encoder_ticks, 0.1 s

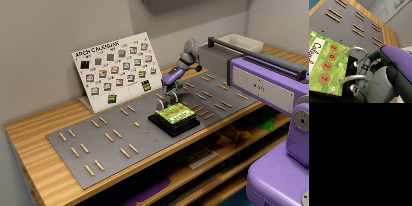R joints 14 86 175 37 -82 -87, 711 -46 97, 0 0 -100, 36 93 0, 0, tips 17 42 103, 22 51 101, 7 32 71, -7 29 64, -17 31 57. Torso joints 687. Base. Camera -208 730 785, 69 -51 -51, -62 -78 -6
2204,3024,175,2468,1112,1062,0,17,42,103,22,51,101,7,32,71,-7,29,64,-17,31,57,687,0,0,2048

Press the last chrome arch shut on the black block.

2204,3027,175,2468,1108,1064,0,18,49,99,21,45,98,6,33,71,-8,29,63,-16,31,58,687,0,0,2048
